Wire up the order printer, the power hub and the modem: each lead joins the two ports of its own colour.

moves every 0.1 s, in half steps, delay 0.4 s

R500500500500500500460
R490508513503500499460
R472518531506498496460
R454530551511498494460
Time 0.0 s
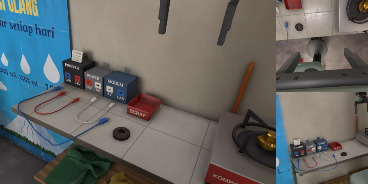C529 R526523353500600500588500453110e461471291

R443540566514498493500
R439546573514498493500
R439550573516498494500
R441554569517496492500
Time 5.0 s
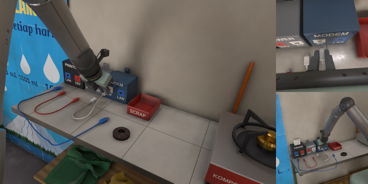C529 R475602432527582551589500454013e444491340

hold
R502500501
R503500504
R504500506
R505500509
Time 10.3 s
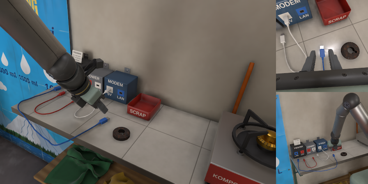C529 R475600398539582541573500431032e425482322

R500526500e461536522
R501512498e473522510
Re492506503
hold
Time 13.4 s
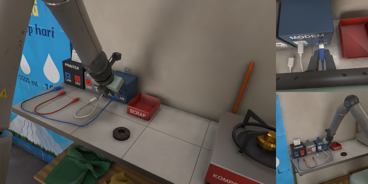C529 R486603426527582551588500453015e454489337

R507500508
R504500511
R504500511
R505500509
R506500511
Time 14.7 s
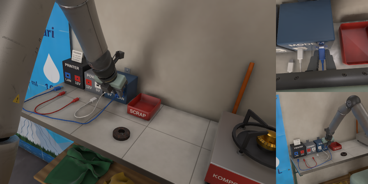C529 R488603430526583549588500453015e462490338

R519500531
R503502504502500501500
R503502504503500499500
hold
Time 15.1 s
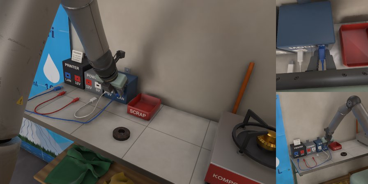C529 R488603431526583549588500453015e464491339

hold
hold
hold
R502500501504500497500
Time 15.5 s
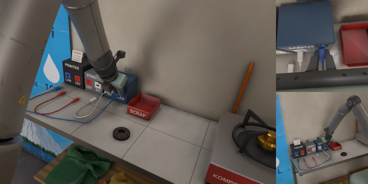C529 R488603431526583549588500453015e463491339

R501500498
hold
hold
R501500498500500500518
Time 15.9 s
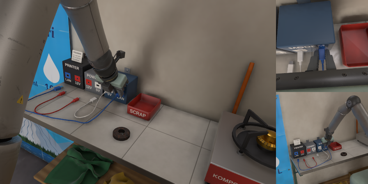C529 R488603431526583549588500453015e463491339

hold
hold
hold
hold
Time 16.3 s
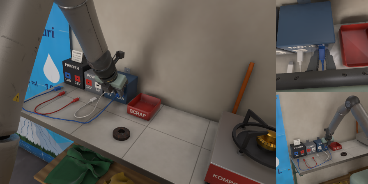C529 R489603431527582550588500453020e460491339

hold
R496484494
R490470489
R473468487500502500500
R453474491500506500500
R434484504500508500500
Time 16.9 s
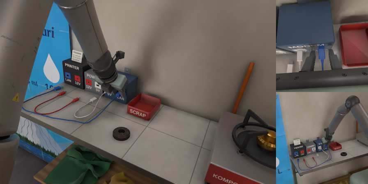C529 R488603431527582550588499453033e460491339

R424496515500508500500
R420502520500508500500
R423504519502508501500
R440516514502506501500
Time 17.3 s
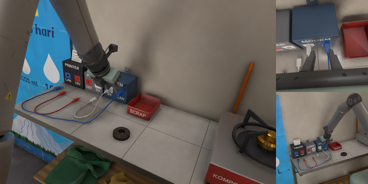C529 R481596429528582549587500450033e457487334

R461524508500506500500e477516520
R480518504e491512514
hold
hold
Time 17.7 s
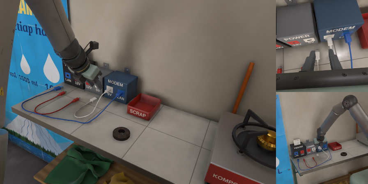C529 R464597433531582548584500445033e448488337

hold
R504520506
R507542512
R506554511
R505552504501500498500
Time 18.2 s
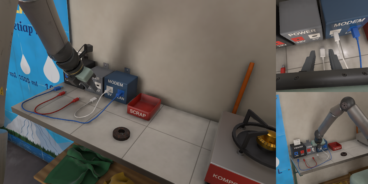C529 R460600434532582547582500443033e445490339

R502540501
R502526501
hold
R500502500
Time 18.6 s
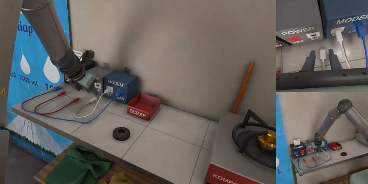C529 R461606435532582547583500444033e443495344

hold
R498500499500498500467
hold
R500500500
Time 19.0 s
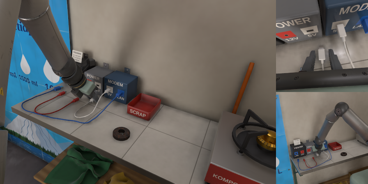C529 R462614436533582547582500443033e439498348

hold
hold
hold
R500486500
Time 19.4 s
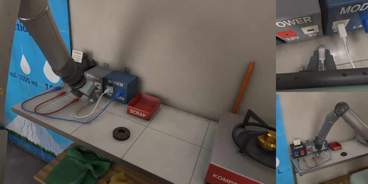C529 R461614436532582548583500444016e439498348

R499470502
R493450514500490500500
R488444525500480500500
R495462524500486500500
R503488517
R504500511
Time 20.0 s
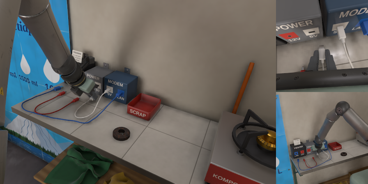C529 R461610436532582548583500444016e440496346

hold
hold
hold
hold
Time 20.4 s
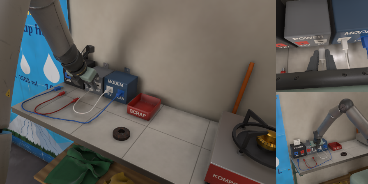C529 R460603441528582550588500452016e447494344

R503500504500498500500
R503500508
R505500509
R505500509
R506500511
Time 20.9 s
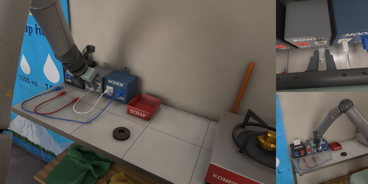C529 R461603441528582551588500452016e447494344

R506502511
R507500512
R508502515
R509502518502500501500
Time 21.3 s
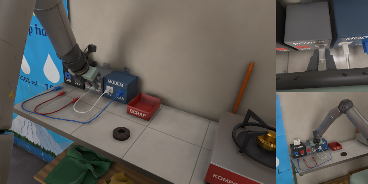C529 R462602443527582551588500453016e448495345

R512502521
R513502524
R511502523
R514502526
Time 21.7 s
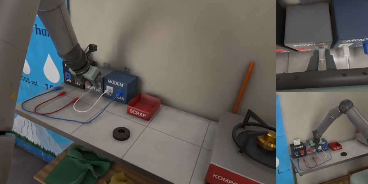C529 R462602444527582550588500453016e450496346

R517502530
R501502503503500499500
hold
R503502504
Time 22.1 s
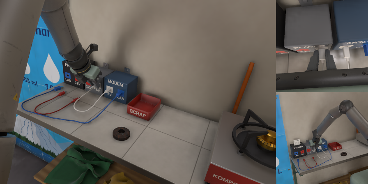C529 R462602445527583549588500453016e451497347

hold
hold
hold
R502500501503500499500
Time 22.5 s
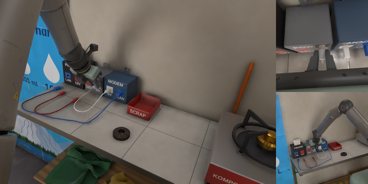C529 R462602445527582550588500453016e451496346

R501500498
R499500497
hold
hold
R499500497500500500513
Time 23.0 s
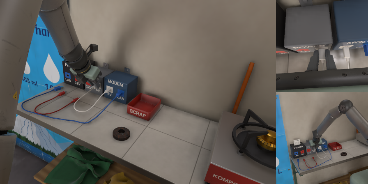C529 R462603445527582551588500453016e450496346

hold
hold
hold
R500500500
hold
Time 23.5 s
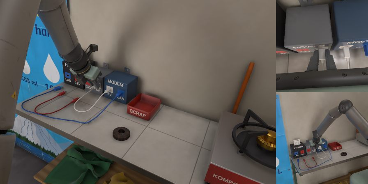C529 R462603445527582551588500453025e449496346

hold
R496484494
R492470485
R473466472500504500500
R452476460500508500500
R435486454500510500500
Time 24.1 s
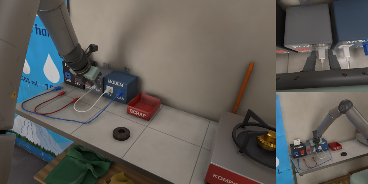C529 R462602444527582551588500453029e449496346

R428498455500510500500
R441518466498508499500
R458530476498506499500
R481522489
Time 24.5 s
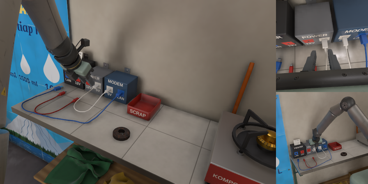C529 R454596437529582550586500450029e446491340

R493506497500502500500
hold
hold
R502520505
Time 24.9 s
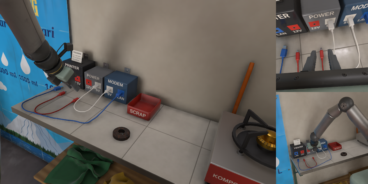C529 R443600431532582548583500445029e436490337

R506540511
R504554511e492528532
R502552505e488528530
R503540504e484522519
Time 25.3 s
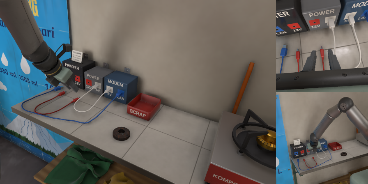C529 R443600431532582548583500444029e436490338

R499526502
hold
R500502500
hold
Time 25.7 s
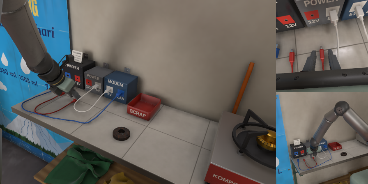C529 R443612432532582547583500444029e433496344

R500500500500500500471
hold
hold
hold
hold
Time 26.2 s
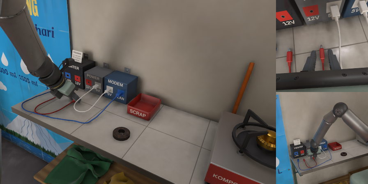C529 R443614433532582548583500444029e431498345

hold
R500486500
R503470504
R510456522500492500500
R515452543499486502500
R521464554499486502500
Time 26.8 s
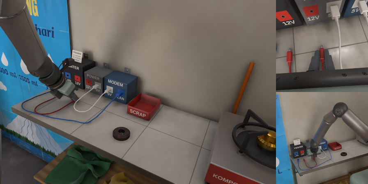C529 R443614433532582548583500444011e431498345

R525484556500490500500
R518496542
R511498523
R504500511
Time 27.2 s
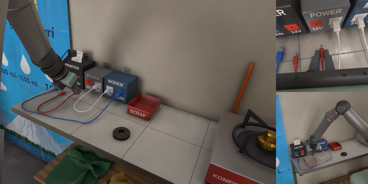C529 R445605437529582549586500449011e438495344

hold
hold
hold
hold
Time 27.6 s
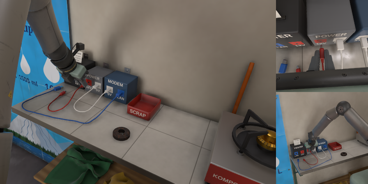C529 R449603446527582550588500453011e444498347

hold
R501498503500498500500
R503498508
R505500509
R505500509
R505500509
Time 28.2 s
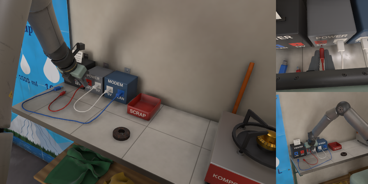C529 R449603447527582550588500453011e444498348

R506500511
R507500512
R508500515503500499500
R509500518
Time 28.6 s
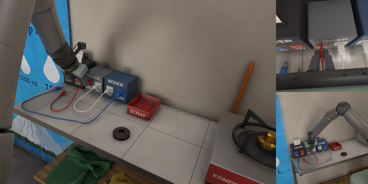C529 R450603449527582550588500453011e445499348

R510500520
R511500523
R511500523
R514500526
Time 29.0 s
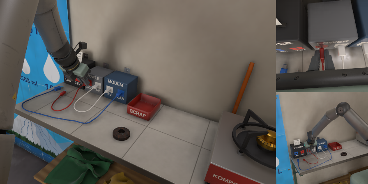C529 R451603450527583550588500453011e446500349

R514500531
R501502503500500500500
R501502503504500500500
hold
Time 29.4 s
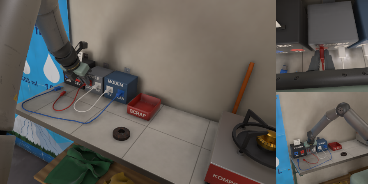C529 R451603450527583549588499453011e447501350

hold
hold
hold
R501500503503500499500
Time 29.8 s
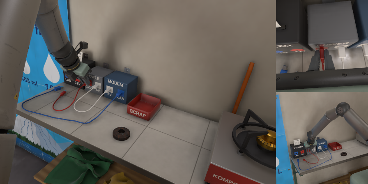C529 R451603450526582550588500453011e447500350

R500500500
R499500497
hold
hold
R499500497500500500517
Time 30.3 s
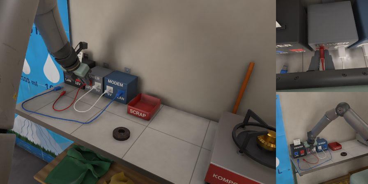C529 R451603450527582551588500453011e446500350

hold
hold
hold
hold
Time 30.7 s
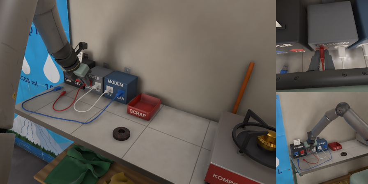C529 R451603450527582551588501453011e445500349

hold
R496484494500500500496
R488470488500498500500
R465466479500488500500
R443474475498478499500
R421486476498474499500
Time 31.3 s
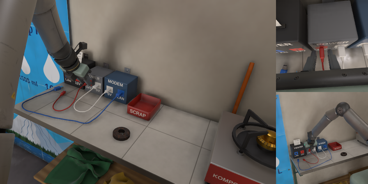C529 R451603450527582551588500453028e445499349

R410500480500472500500
R423516486500474500500
R445526490500480500500
R473522496500488500500
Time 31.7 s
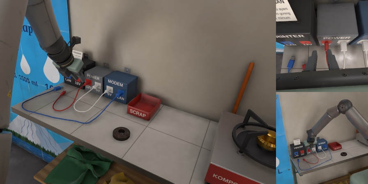C529 R444596446522582553592500461024e445494344

R492506498
hold
R500500500
R499504502
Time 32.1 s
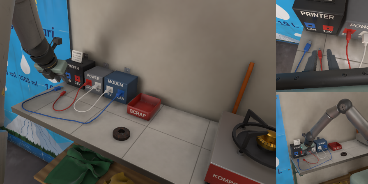C529 R427599443512582556598500479024e440494343

R501520507498504499500
R501538512498506499500
R501552512500504500500
R501552507
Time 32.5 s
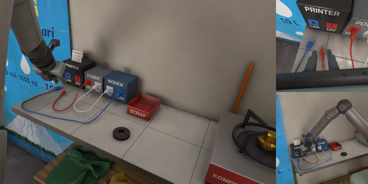C529 R426600443511582557598500481024e439494343

R501540503500502500500
R500524500e495514511
R500510500e504506506
R500504500e501502503
